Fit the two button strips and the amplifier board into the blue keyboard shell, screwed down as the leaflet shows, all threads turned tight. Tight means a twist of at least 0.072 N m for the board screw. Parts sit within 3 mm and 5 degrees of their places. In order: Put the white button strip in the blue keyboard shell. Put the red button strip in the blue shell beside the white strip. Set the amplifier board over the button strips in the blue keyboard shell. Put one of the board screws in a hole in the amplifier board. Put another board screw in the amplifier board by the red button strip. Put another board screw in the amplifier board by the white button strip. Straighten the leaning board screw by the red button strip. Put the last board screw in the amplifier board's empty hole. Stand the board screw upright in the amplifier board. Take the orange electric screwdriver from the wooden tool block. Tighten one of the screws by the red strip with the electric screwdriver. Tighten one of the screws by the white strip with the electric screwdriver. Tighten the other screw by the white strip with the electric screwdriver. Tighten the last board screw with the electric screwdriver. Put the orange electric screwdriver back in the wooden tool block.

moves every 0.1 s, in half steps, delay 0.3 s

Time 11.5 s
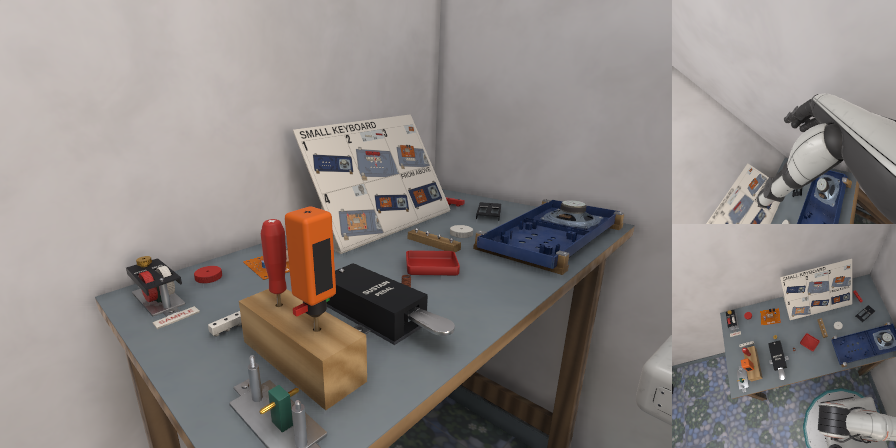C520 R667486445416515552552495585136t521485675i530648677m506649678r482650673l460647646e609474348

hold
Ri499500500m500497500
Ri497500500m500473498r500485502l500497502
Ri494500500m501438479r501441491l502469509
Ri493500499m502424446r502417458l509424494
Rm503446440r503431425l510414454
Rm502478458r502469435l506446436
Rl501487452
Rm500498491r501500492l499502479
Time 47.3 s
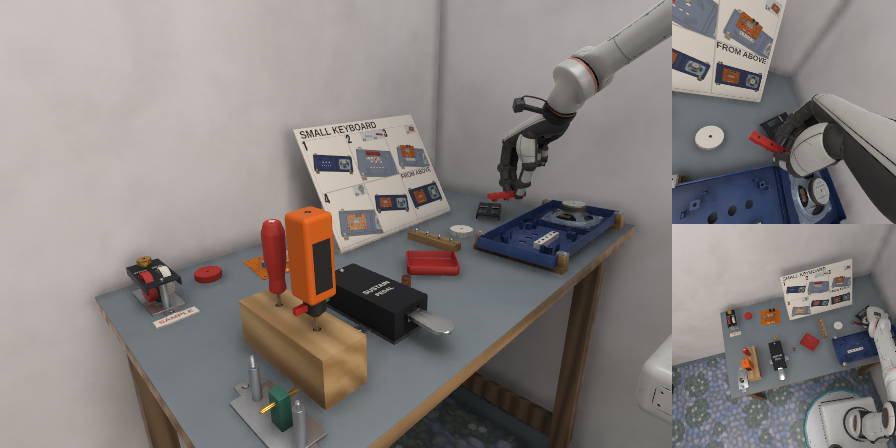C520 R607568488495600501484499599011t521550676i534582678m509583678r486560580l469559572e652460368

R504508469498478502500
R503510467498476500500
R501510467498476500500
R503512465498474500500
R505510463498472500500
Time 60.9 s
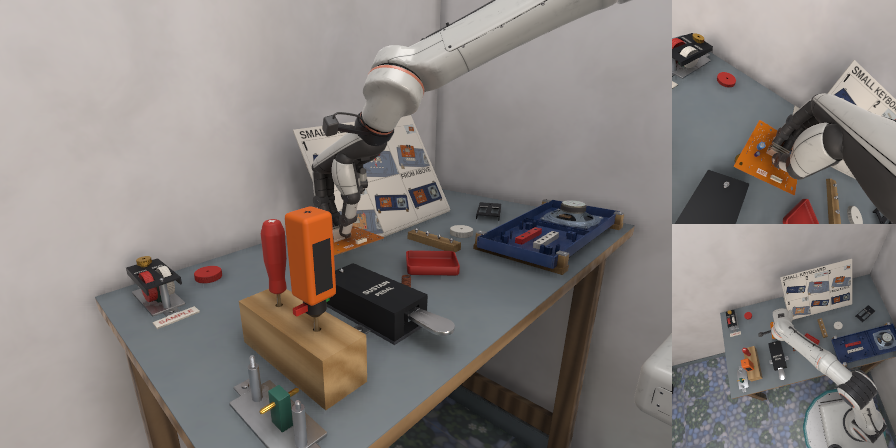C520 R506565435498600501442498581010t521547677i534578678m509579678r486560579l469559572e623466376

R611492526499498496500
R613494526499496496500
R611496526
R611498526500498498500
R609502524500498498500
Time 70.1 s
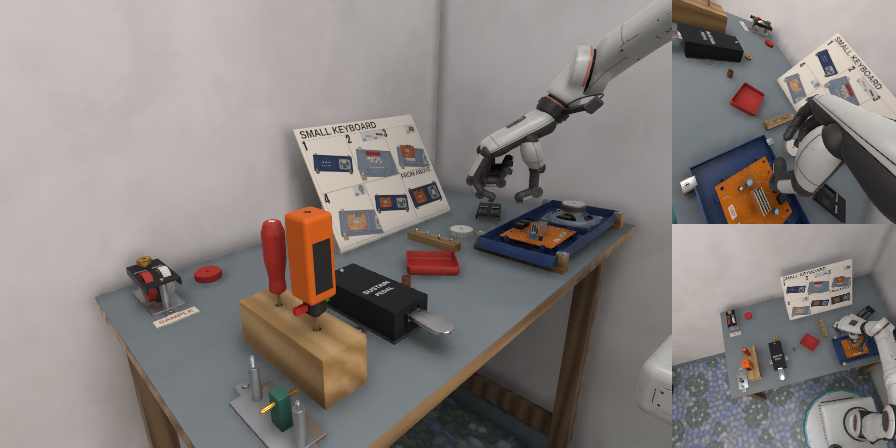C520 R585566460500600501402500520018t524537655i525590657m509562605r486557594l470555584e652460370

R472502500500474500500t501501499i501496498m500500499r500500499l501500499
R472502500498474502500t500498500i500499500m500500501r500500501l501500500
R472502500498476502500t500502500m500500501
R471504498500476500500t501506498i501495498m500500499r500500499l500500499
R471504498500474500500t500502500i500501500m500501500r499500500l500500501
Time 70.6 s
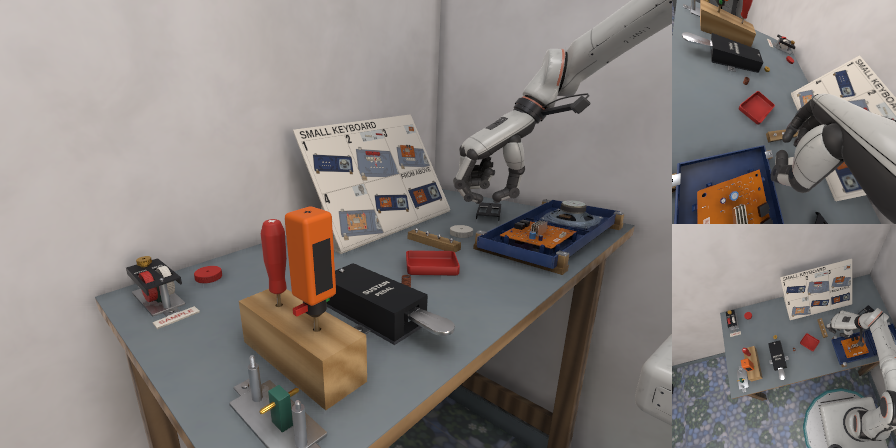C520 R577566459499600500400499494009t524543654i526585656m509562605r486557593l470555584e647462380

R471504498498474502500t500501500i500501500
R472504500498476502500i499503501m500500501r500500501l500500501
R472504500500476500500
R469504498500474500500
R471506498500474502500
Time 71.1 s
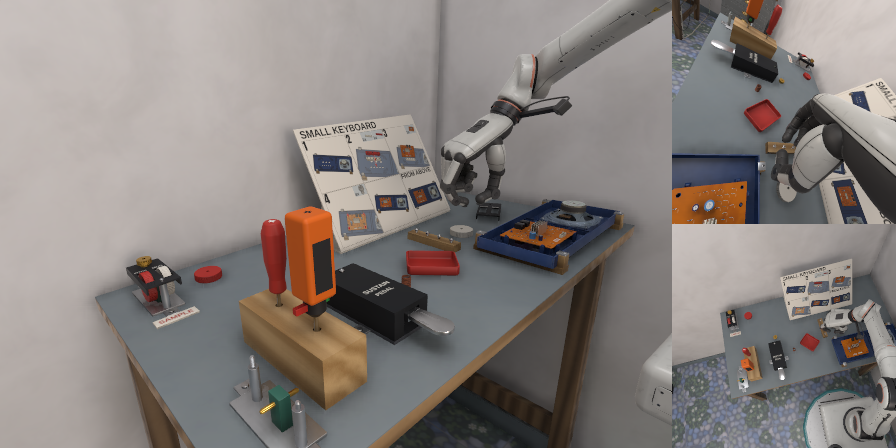C520 R569568459499600500404499471006t525547654i525586656m509562605r485557594l470555585e641465389

R474524500498478502500
R480544499498482500500
R488552500500488500500
R496548499
R502532498500498502500
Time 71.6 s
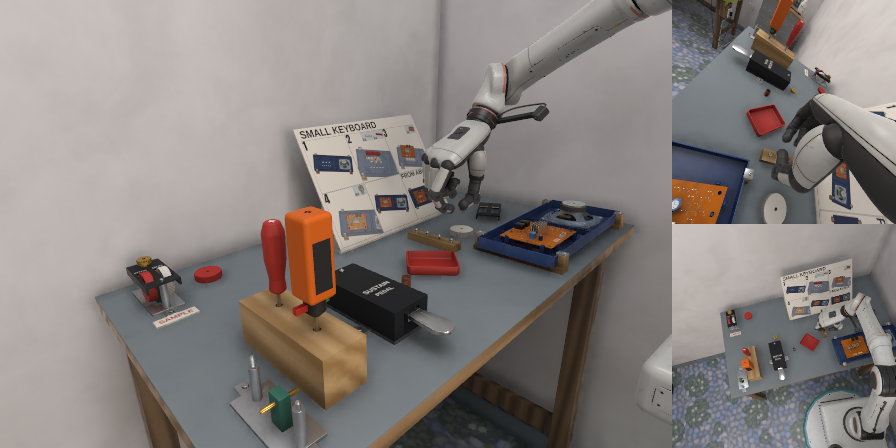C520 R561574459500600499413499450005t525547654i525586656m509562606r486557594l470555585e634470399

R502518498
R502510500
R502510500
R502508498
R502506498
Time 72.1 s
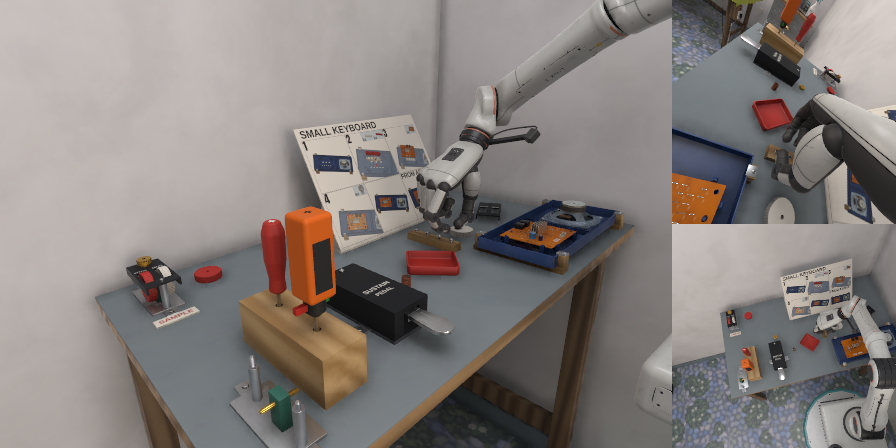C520 R560582459499600499415499448005t525547654i525586656m509562606r486557594l470555585e632472402

R502504498
hold
hold
hold
hold
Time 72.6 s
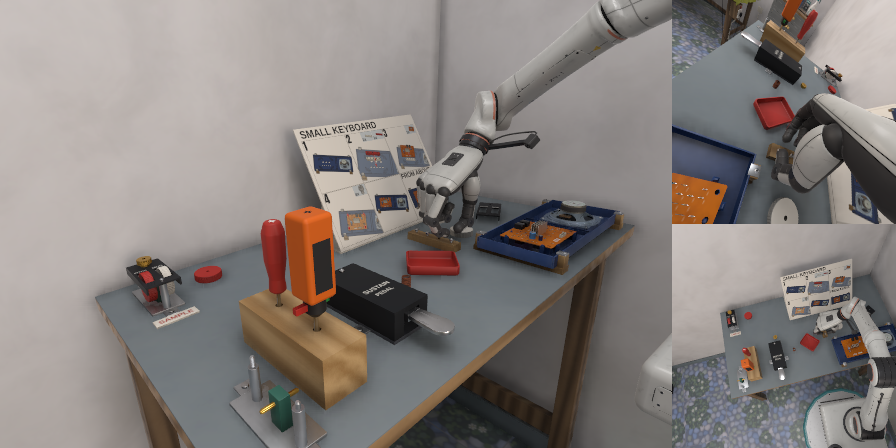C520 R560584459499600499415499448005t525547654i525586656m509562606r486557594l470555585e631472403

hold
R504496497
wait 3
R502504500
R502510498
R502512498
R502510498
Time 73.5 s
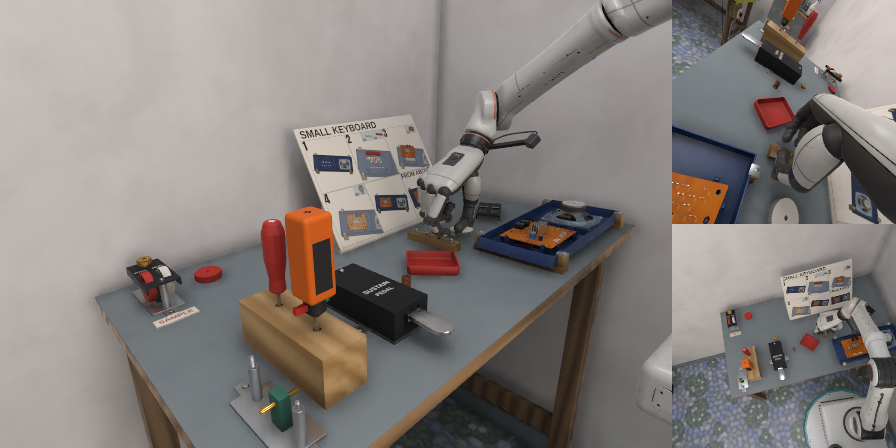C520 R560584459499600499415499448005t525547654i525586656m509562606r486557594l470555585e632472403

R502508500
R502506500
hold
R502498498
hold
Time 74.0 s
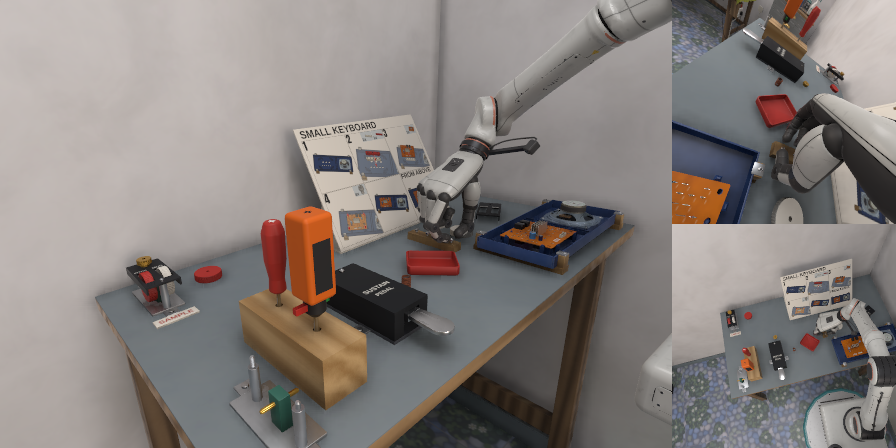C520 R560587459499600499415499448005t525547654i525586656m509562606r486557594l470555585e631473404

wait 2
Rt500505500i501495500
R502498498
hold
Rt500503500i500495500
hold
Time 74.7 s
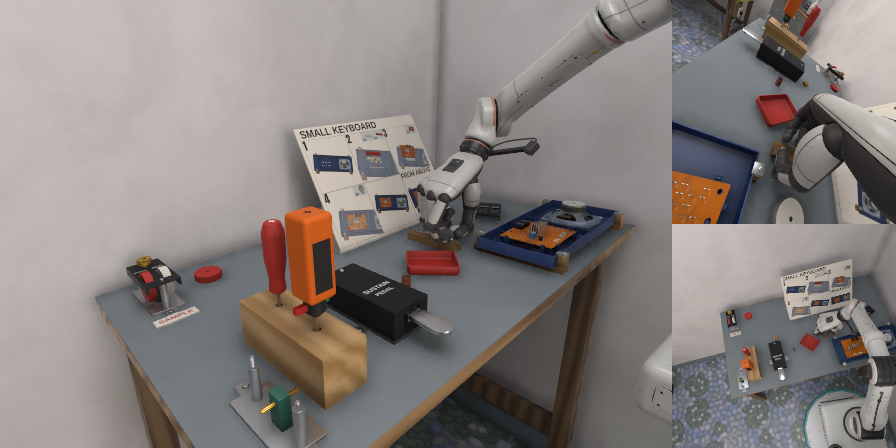C520 R560587459499600499415499448000t525551654i526582656m509562605r486557594l470555585e631473404

Rt500502500i500495500
Rt500503500i501495500
Rt500500499i500499499r500500499
Rt501504498i501496497m500500497r500500497l501501498
Rt501508495i501492494m500499495r500500496l501501496
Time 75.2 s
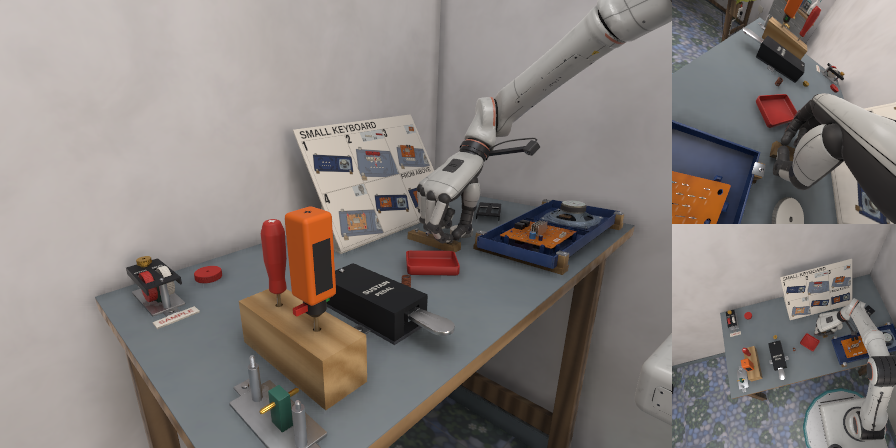C520 R560587459499600499415499448000t525553654i526578657m509562605r486557594l470555585e631473404

Rt501510495i502490494r500500496
Rt501511495m500500495r500500496l501501496
Rm500500495r500500496l501501496
R502496498r500501496
R502492498m500500496r500501496l500500497
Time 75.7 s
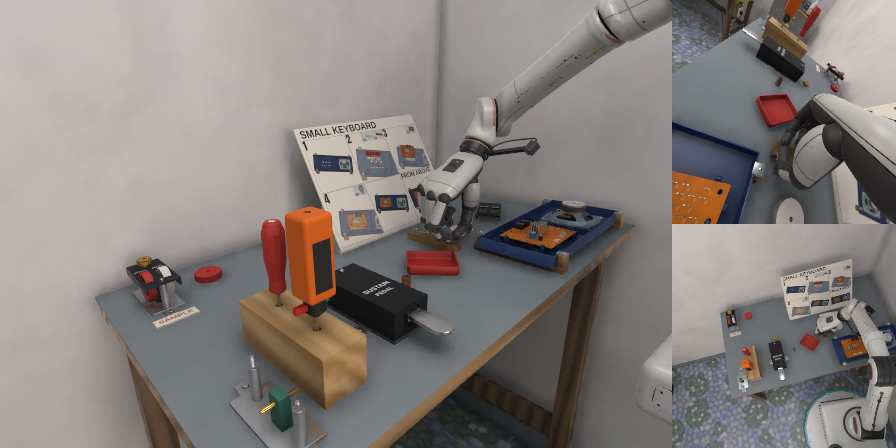C520 R560587459499600499415499448000t525553654i526577656m509561601r486557590l470556581e631473404

R502486500m500500496r500501496l500500497
R502480500
R504470499m500501496r499501496l500501497
R508458499
R526452498500504500500
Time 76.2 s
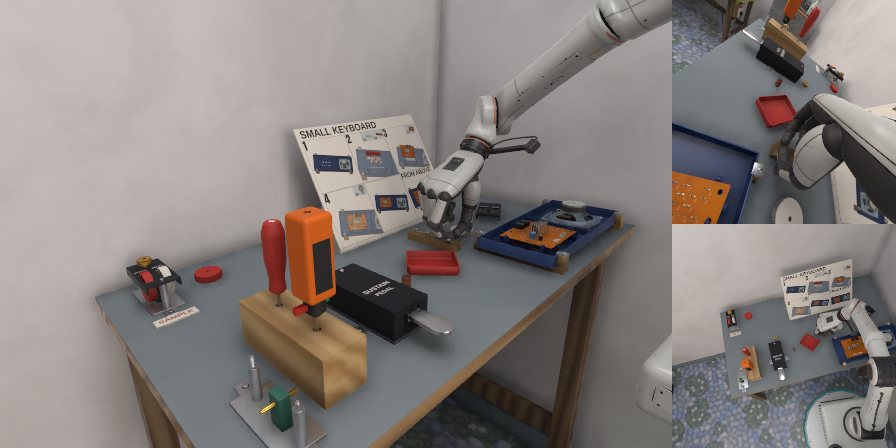C520 R560585459499600499415499448000t524553654i526577656m509561593r486558583l470557576e632472403

R556454498500506500500m500502498r500502499l500501499
R580462496500506500500
R592474496500506498500
R590490497498508498500t502511495r499502499
R584506496500508498500
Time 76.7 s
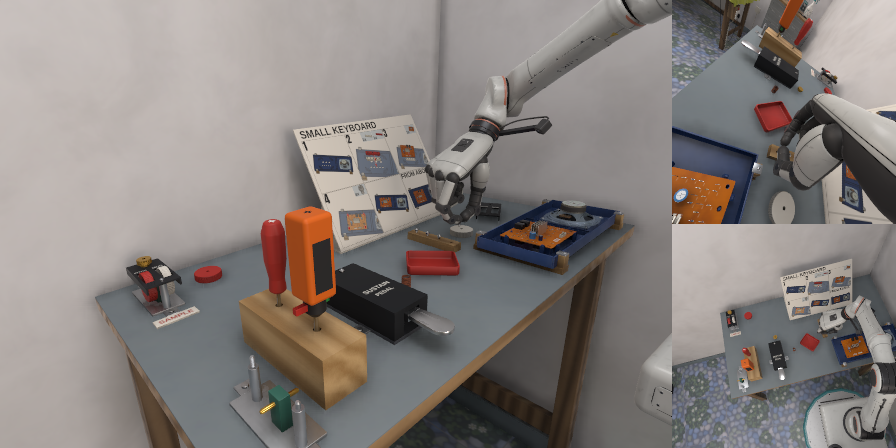C520 R569574459498600500413499450000t524553654i526577656m509563589r486559580l469559573e639467395

R562520497
R532530497
R510532499497500496500
R502522500
R500512500
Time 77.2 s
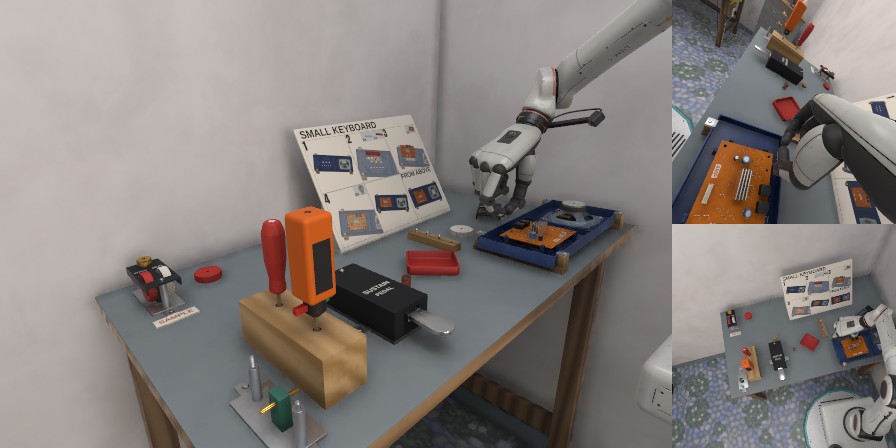C520 R589575458498600501410499455000t524553655i526577656m509564589r485561579l469559573e645465391

R500508498
R502510498
R502510498
R502506500
hold
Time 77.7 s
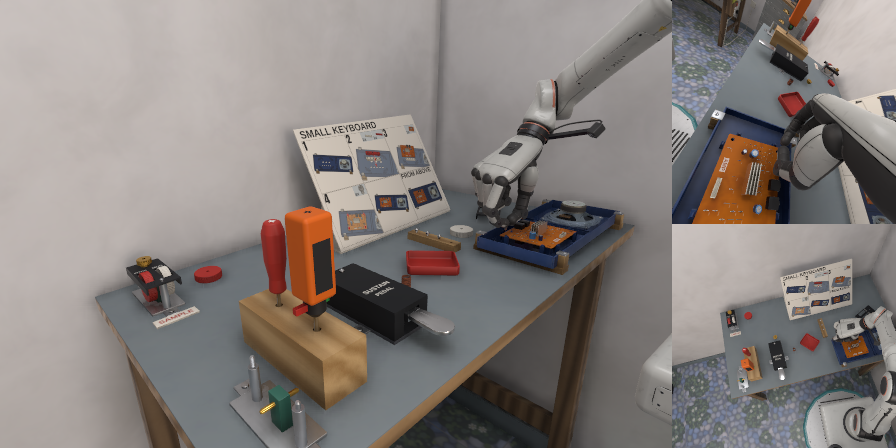C520 R589580458500600500410499455000t524553655i526577656m509564589r485561579l469559573e644466393

hold
hold
R500504498
R500508498
R502508500
R502506500
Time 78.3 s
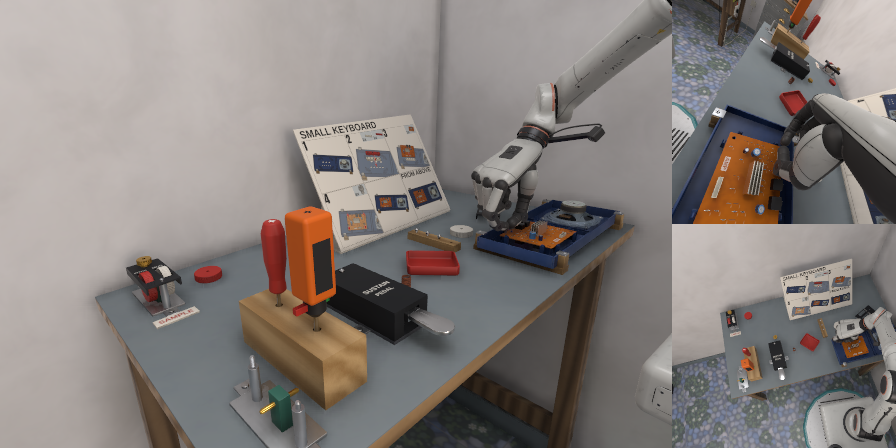C520 R590582458500600500410500455000t524553655i526577656m509564589r485561579l469559573e644466394

hold
hold
hold
hold
R502500498
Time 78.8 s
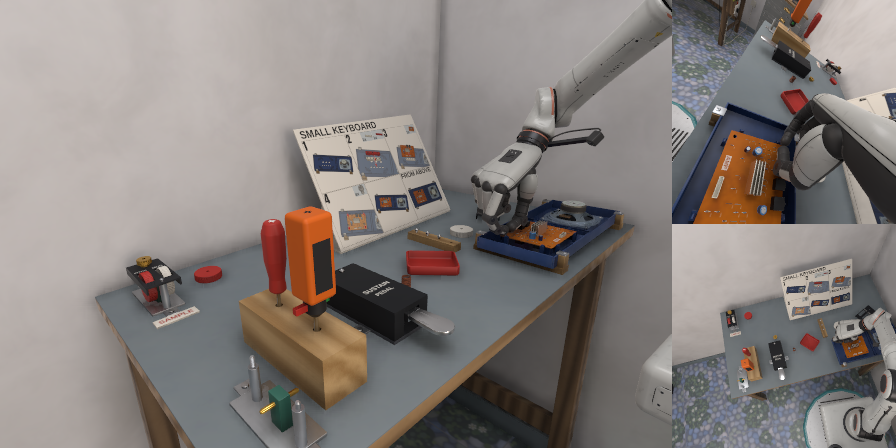C520 R590584458500600500410499455000t525554655i527577656m509564589r485561579l469559573e644466395

R502502498
hold
hold
Rt502512494i501490495
hold
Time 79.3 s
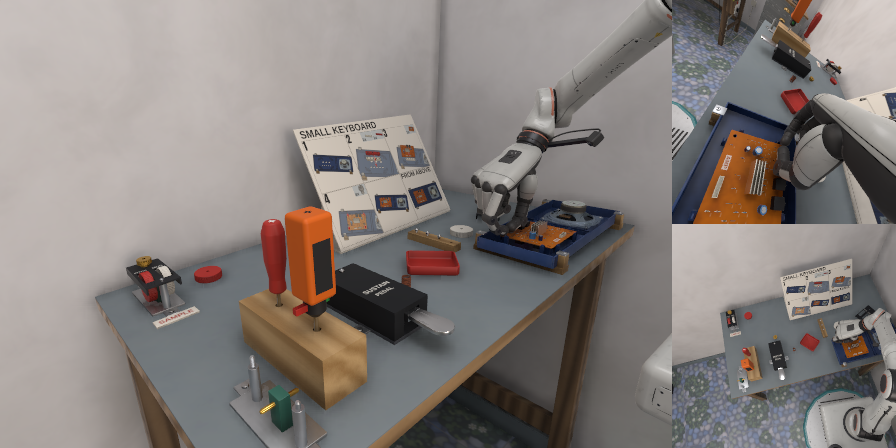C520 R590584458500600500410500455000t524554655i526577656m509564589r485561579l469559573e644466395

hold
Rt501506497i501495498
Rt500500499i500500499
Rt500499500i500501500
Rt500498500i500502500
Rt500497500i499503500
Rt500496500i499504500
Rt500495500i499507500m500498506r500497504l501498503
Rm500497510r501496505l501497505
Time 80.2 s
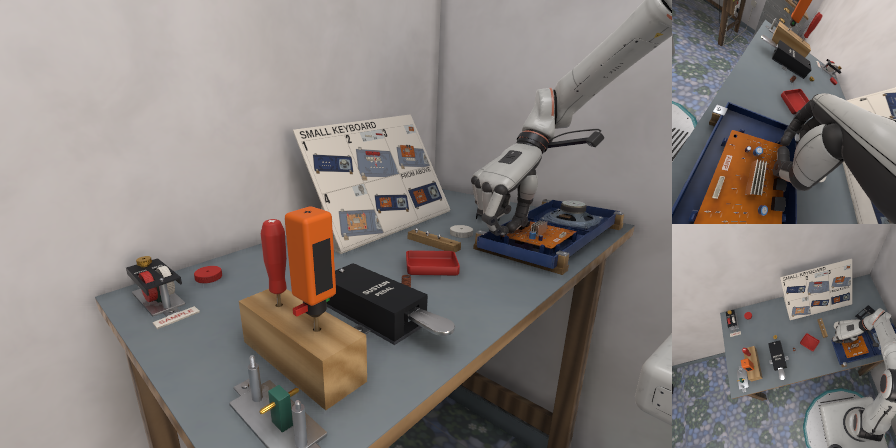C520 R590584458500600500410499455000t524552655i526579656m509564589r485561579l469559573e644466395

Ri499505500m500497511r500497510l501497508
Ri500502500m499500509r500499507
Rm500500503r500499505l500500504
Ri500499500m500500503r500500503l501500502
Ri500499500m500501503r500500503l501500503
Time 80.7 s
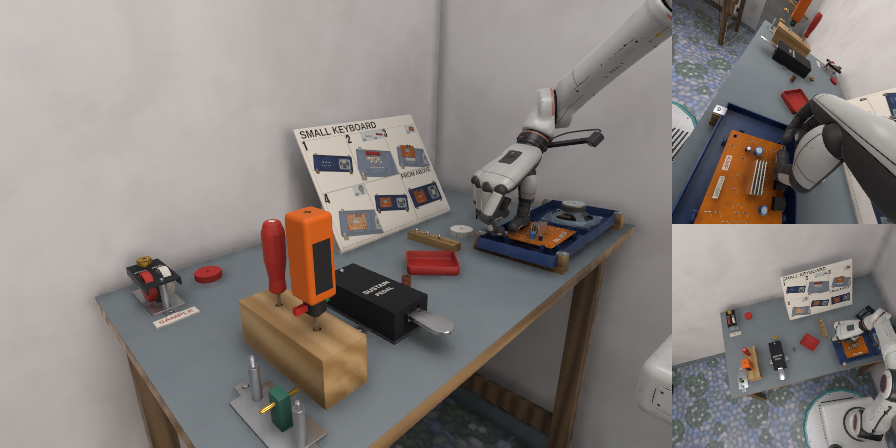C520 R590584458500600500410499455006t524547654i525587656m509561601r486557589l469556580e644466395

Rm500501503r500500503
Rr500500502
R498486500m500500501
R496464501
R476454504500502502500
R443464510500504500500
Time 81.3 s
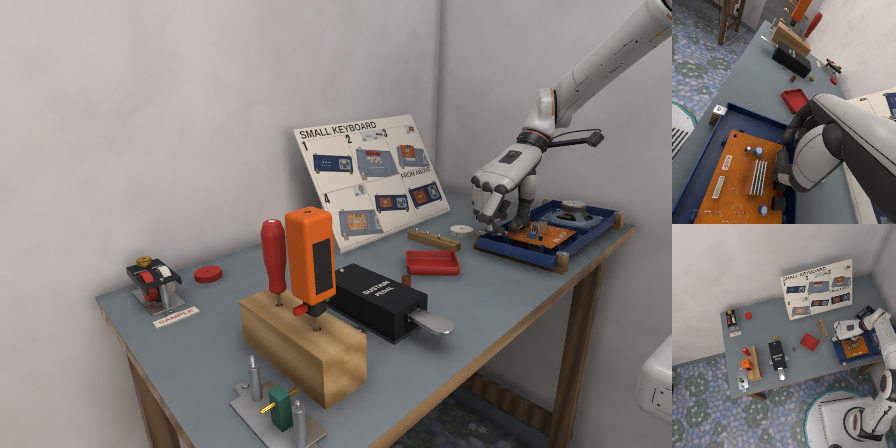C520 R590584458500600500410500455006t524547655i525586657m509562605r486557593l470556584e644466394

R417484516500506500500
R406502518500508500500
R408516518500508502500
R412524517502506502500
R427524515502506502500
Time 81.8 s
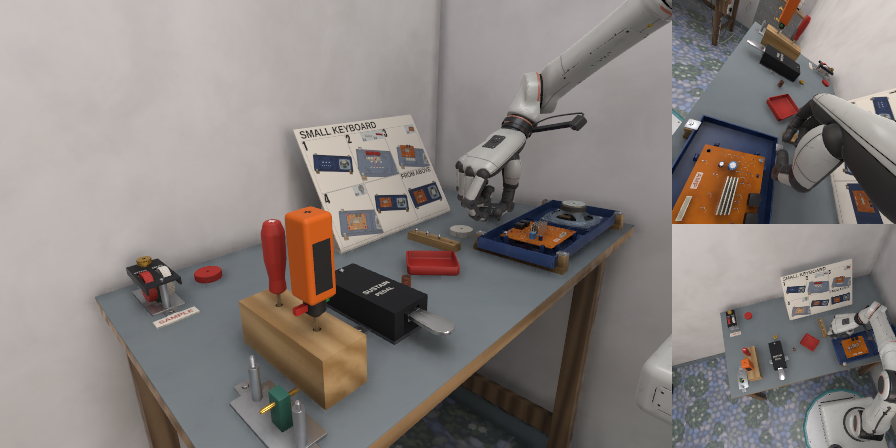C520 R576576461500600500409500459006t524547655i525586657m509561605r486557593l470556584e639467396

R447518510
R469514507503504504500
R488512502
R500512500
R504514499
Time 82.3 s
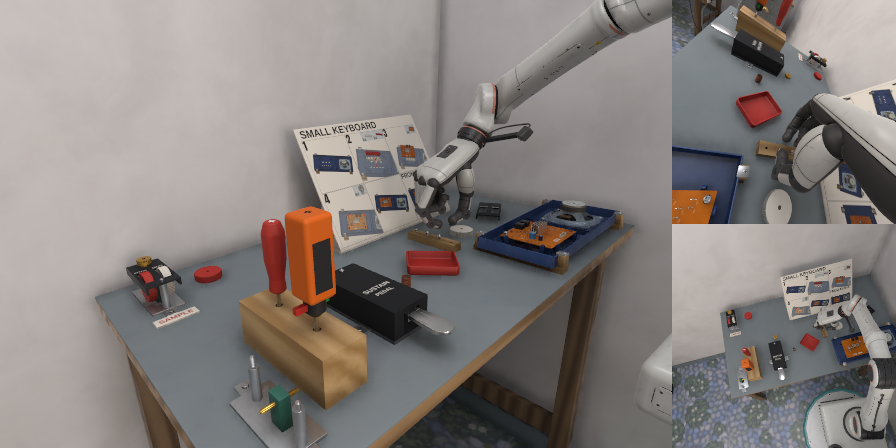C520 R556582465501600499407500463006t524547655i525586657m509561605r486557594l470556584e631473403

R504512499
R502512500
R502510500
R502510498
R502506498
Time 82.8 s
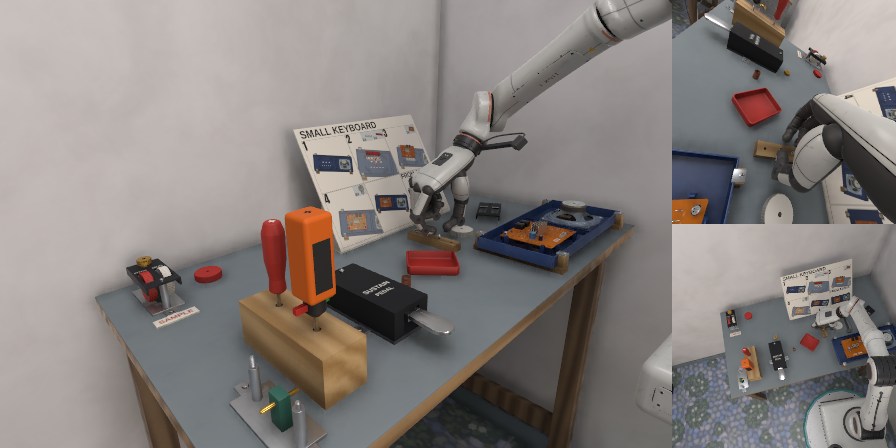C520 R555585465500600500407500464006t524547655i525586657m509561605r486557594l470556584e630473404

hold
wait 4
Rt500505500i500495500
hold
Ri500495500
Rt500503500i501495500
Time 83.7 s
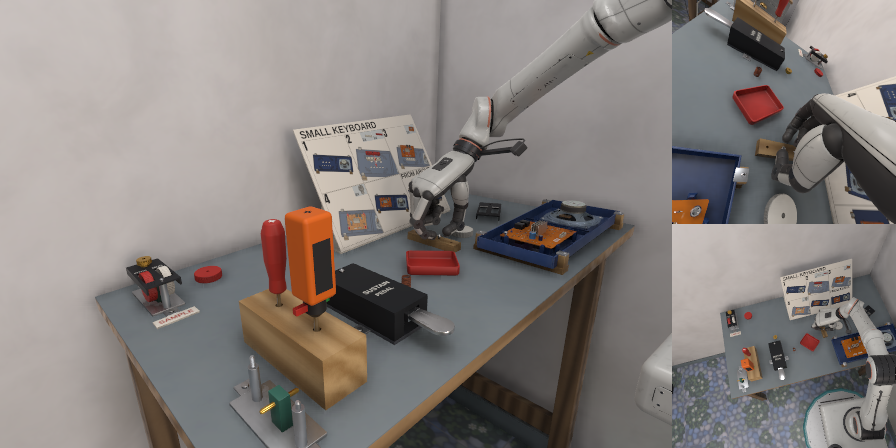C520 R555587465499600500407499464006t524547655i525586657m509561605r486557594l470556584e630474405

Rt500503500i501495500
Rt500503500i501495500
Rt500504500i500495500
Rt500499500i500499500
Rt501504498i501496497m500501499r500500499l500500499
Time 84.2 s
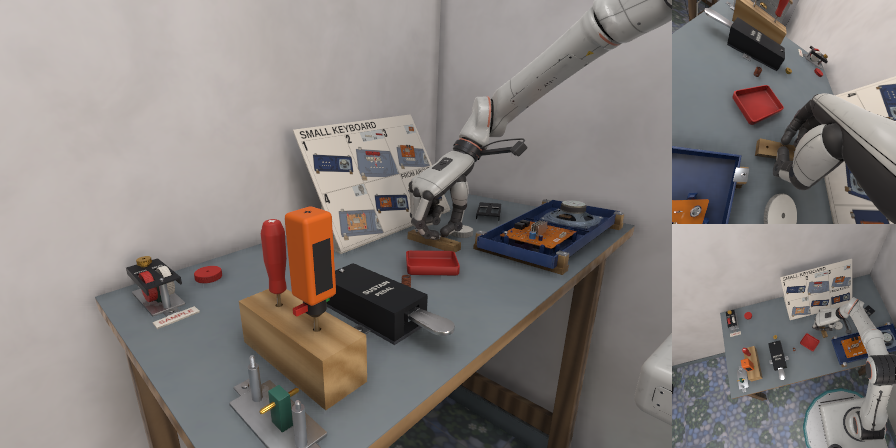C520 R555587465499600500407499464000t524553655i526578657m509561605r486557594l470556584e630474405

Rt502508495i502492494m500500496r500500496l501500496
Rt501506497i501495497m500500495l501501496
Rt500504498i500496498m500500495r500500496l501501496
Rt500506497i500495497m500500495r500500496l501501496
Rt501504498i501496498m500500496r500501496
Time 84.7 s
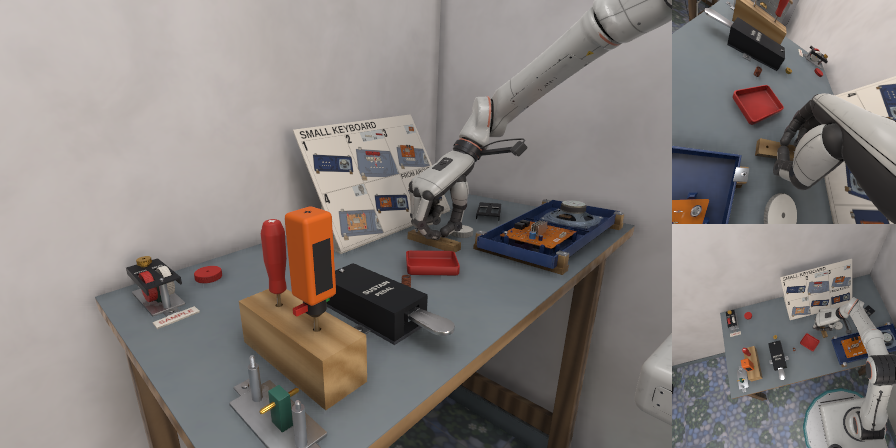C520 R555587465499600500407500464000t524554655i527576657m509562602r486557591l470556582e630474405

Ri501496498m500500496r500501496l500501497
Rt501506497i501495497m500500496r500501496l500501497
Rt500505498i500497498m500500496r500501496l500501497
R502496498m500500496r499501496l500501497
R502490498t501506497i501495497m500501497r499501497
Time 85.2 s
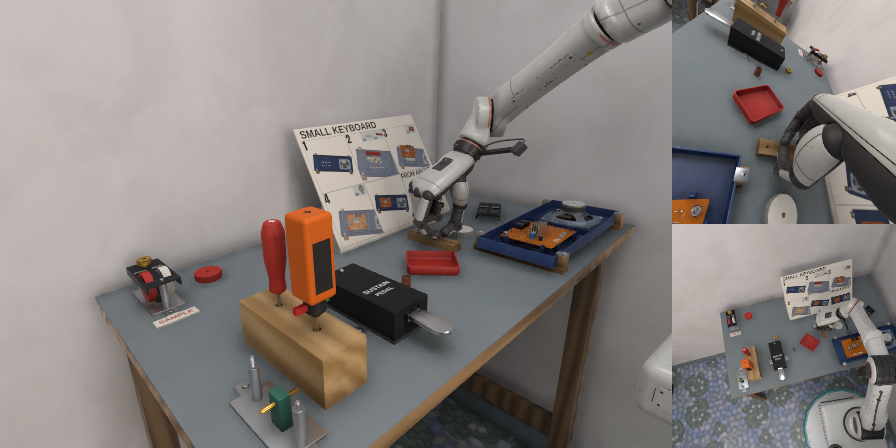C520 R555587465499600500407500464000t524553655i527576657m509562595r486558585l470558576e630474405

R500484500t501507497i501494497r499502498l500501498
R500480500t501508496i501493496m500502498
R508478501500504500500t502507496i501495497r500502499
R523476503500510500500r500502499
R539474506500518500500
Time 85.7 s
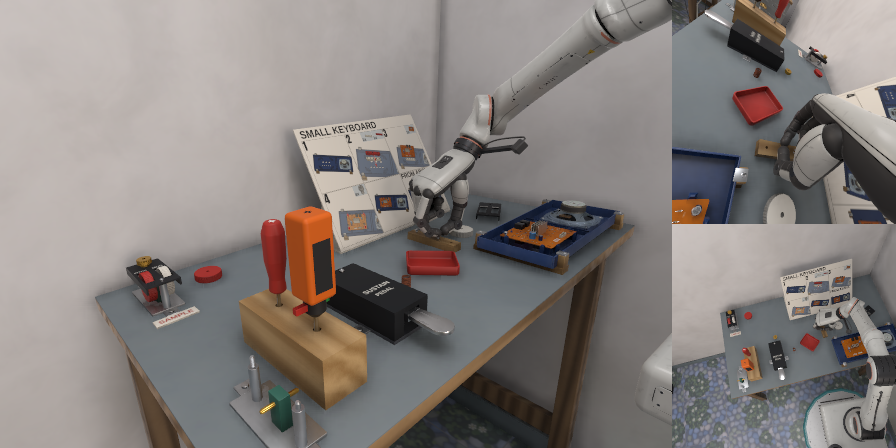C520 R555585465499600500407499464000t524554655i526576656m509563590r486559580l469559572e631473404

R556472510500526500500t501508496i501494497
R567474512500532500500t501509495
R571476514500534500500t502510495i502492496
R571476514500532500500t502511494
R571478514500532500500t502512494i501491495
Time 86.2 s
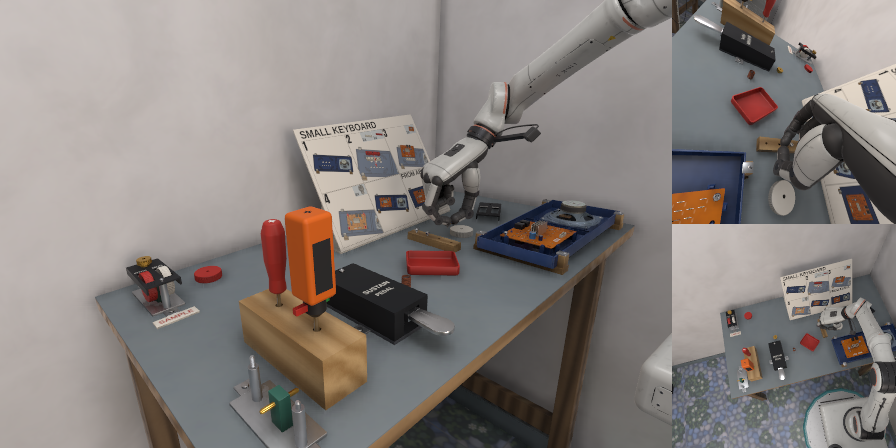C520 R565579467499600500402499480000t524554655i526576656m509564589r486561579l469559572e639467396

R571482514500534498500
R570486512500534498500
R571488514502534498500
R571490514502534498500
R571494514500534498500
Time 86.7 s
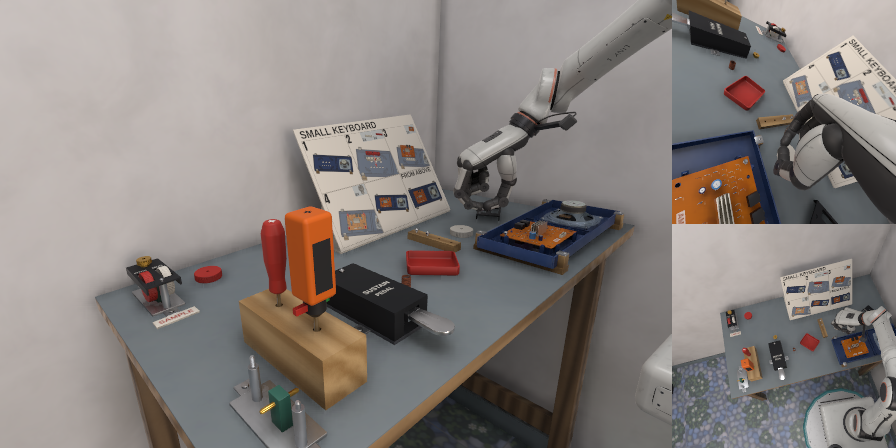C520 R584574471498600500401498512000t524554655i526575656m509564589r486561579l469559572e647463385

R571496514500534498500
R569502512500532498500
R560510511502530498500
R544522510502522498500
R523532503
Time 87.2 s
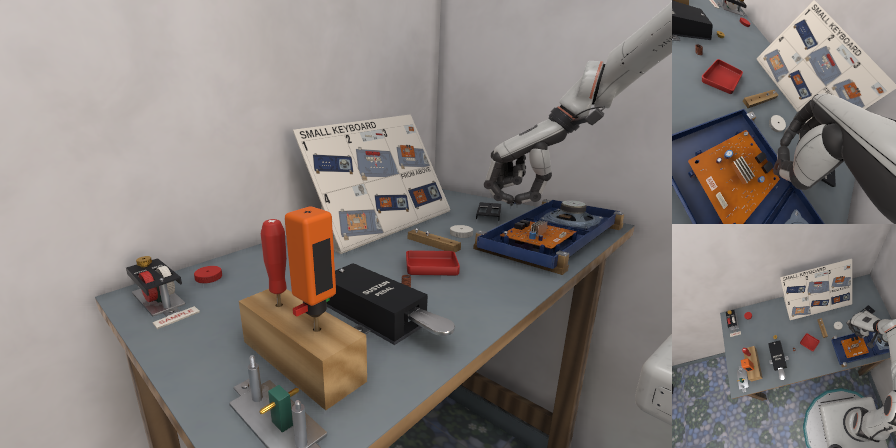C520 R603572475498600500410498544000t524554655i526575656m509564589r486561579l469559572e652461375

R506530501500502498500
R500520500
R500512498
R500510498
R500510500
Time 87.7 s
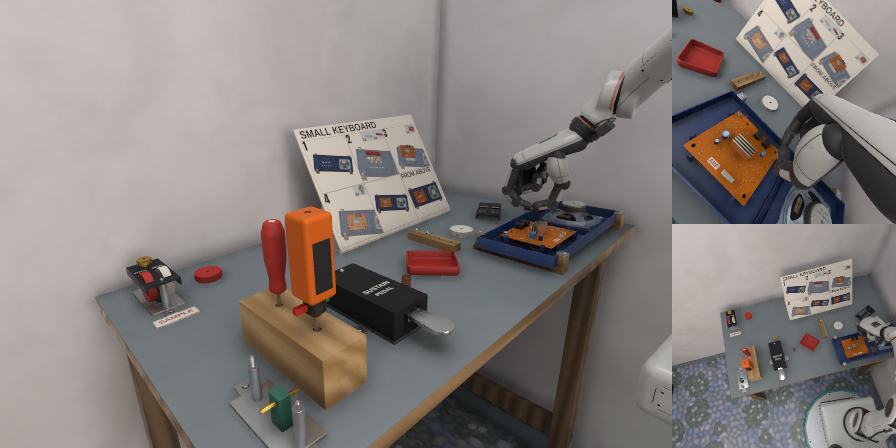C520 R611578477498600500417498555000t524554655i526575656m509564589r486561579l469559572e652461377

R500510500
R502506498i502491496
R502502498
hold
hold
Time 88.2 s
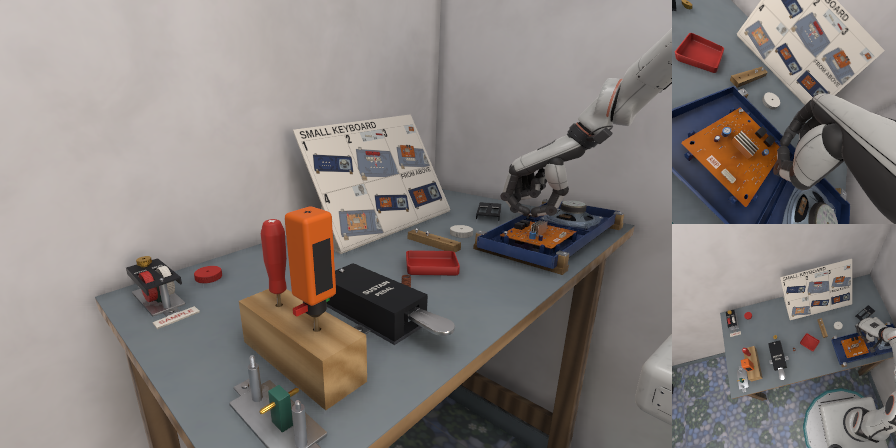C520 R611581477499600501417499555000t524554655i526575656m509564589r486561579l469559572e652461378

hold
hold
R498500498
Rt503513493i501492496
R500500500
hold
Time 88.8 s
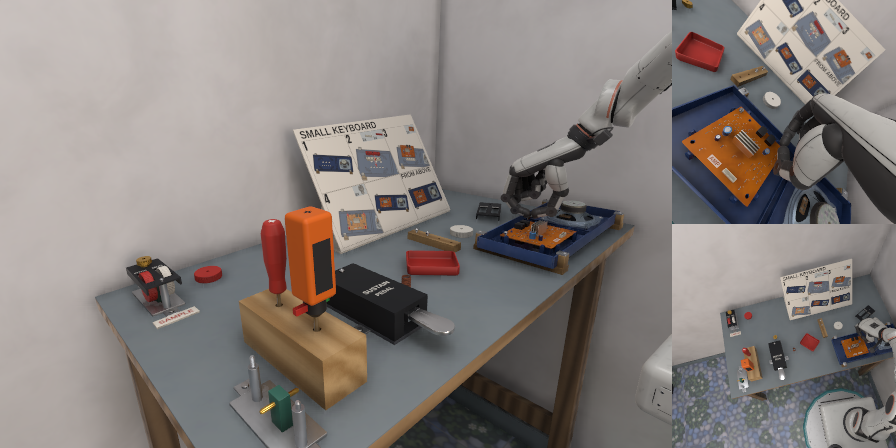C520 R611582477499600501417498555000t524554655i527575656m509564589r486561579l469559572e652461378

hold
R502502500
R502506500
R502508498
R500506498
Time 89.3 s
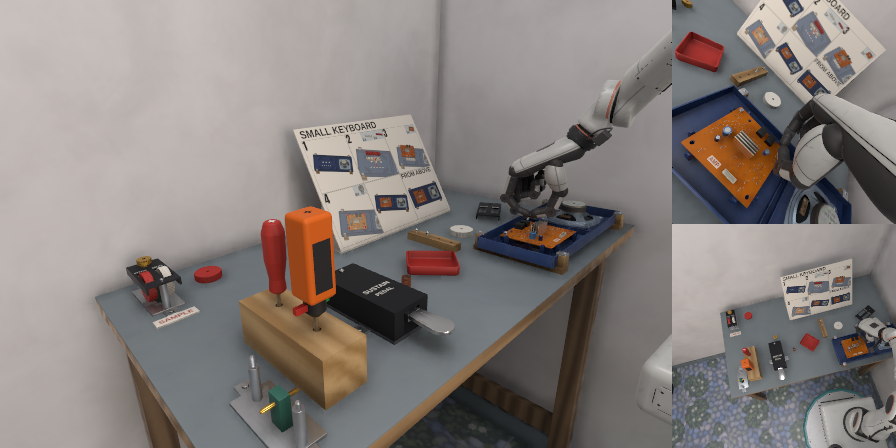C520 R611582477499600501417499555000t524554655i527575656m509564589r486561579l469559572e652461378

R500504500
hold
hold
R500496500
R500492500
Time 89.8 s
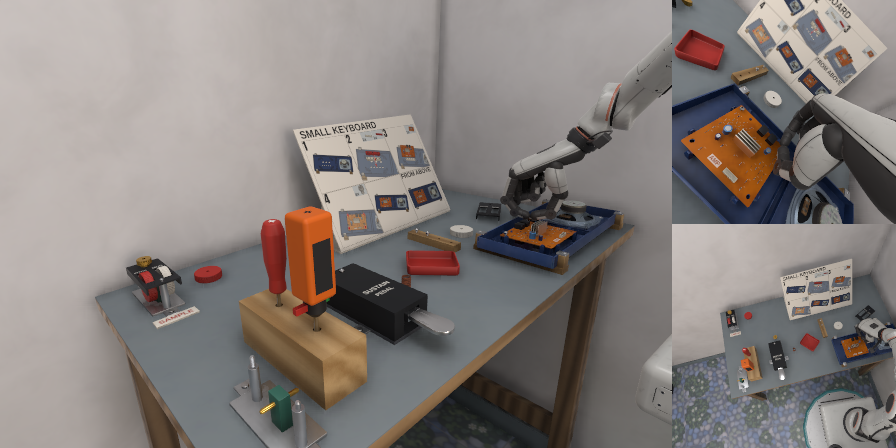C520 R611583477499600501417498555000t524554655i527575656m509564589r486561579l469559572e652461379

hold
R500500498
R500506498
R500508498
hold
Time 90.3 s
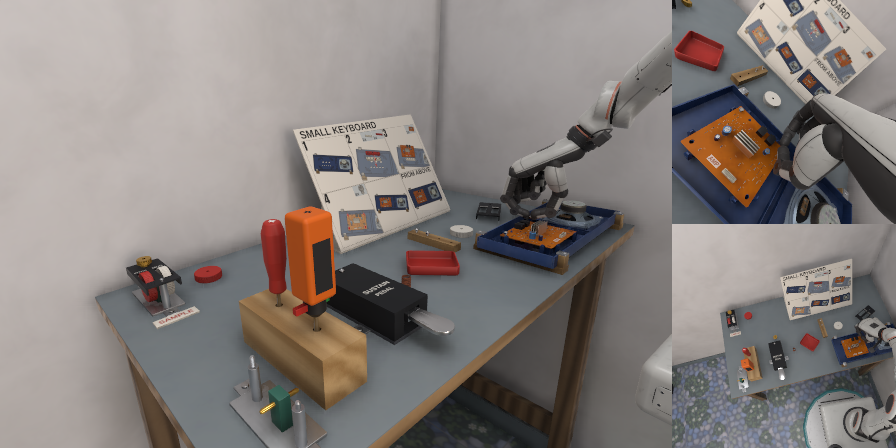C520 R611582477499600501417499555000t524554655i527575656m509564589r486561579l469559572e652461379

hold
R502496500
R502490500
R502494498
R502502498
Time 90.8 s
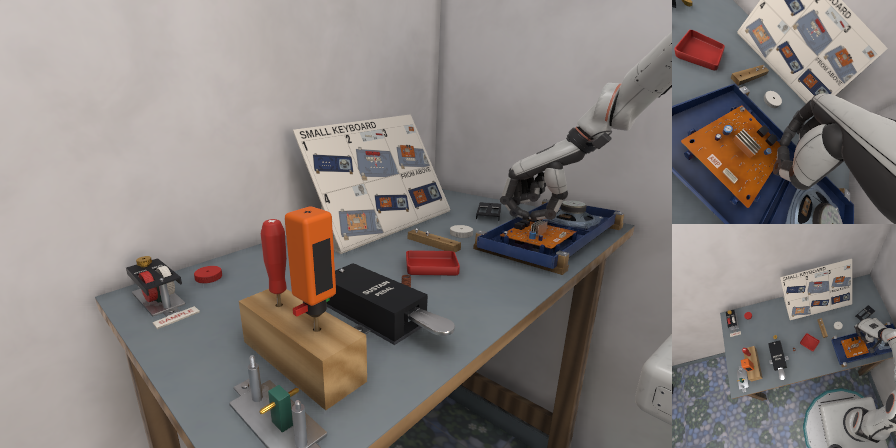C520 R611583477499600501417499555000t524554655i527575656m509564589r486561579l469559572e652461379

R502508498
R500506500
R500504500t503513492i501493497
hold
hold
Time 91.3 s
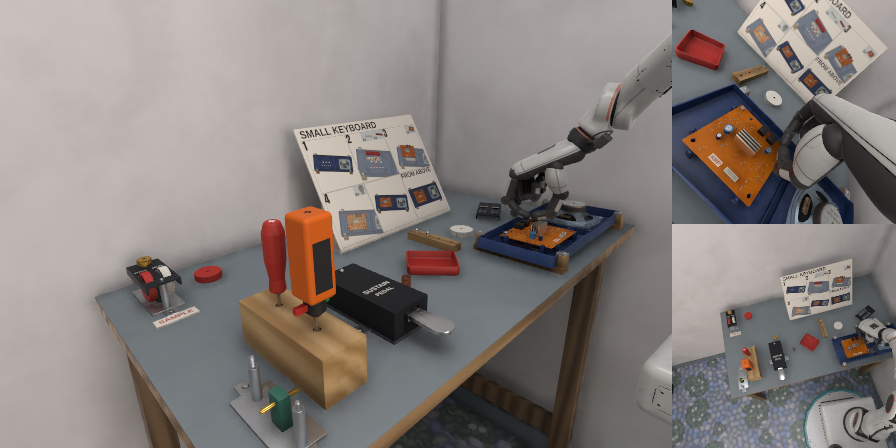C520 R611583477499600501417498555000t524554655i527575656m509564589r486561579l469559572e652461379

R500504500
R500506500
hold
hold
hold
R500498500
